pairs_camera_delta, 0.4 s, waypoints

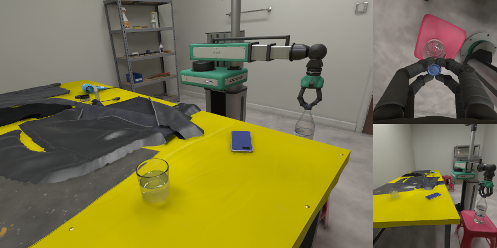R 590 -90 1045, 6 92 40, -87 -15 48, 0, tips 20 -7 144, 18 9 143, -18 7 143, -18 -11 144. Camera 1141, -6 -92 -39

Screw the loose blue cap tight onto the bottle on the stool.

position x=+2 y=+4 z=+0 rotation rx=+0.1 ry=-0.1 rz=-0.1 grip=+50 thumb thumb_x=-1 thumb_y=-29 thumb_z=+3 index index_x=+0 index_y=+27 index_z=+3 middle middle_x=+0 middle_y=+28 middle_z=+3 ring ring_x=+0 ring_y=-25 ring_z=+3
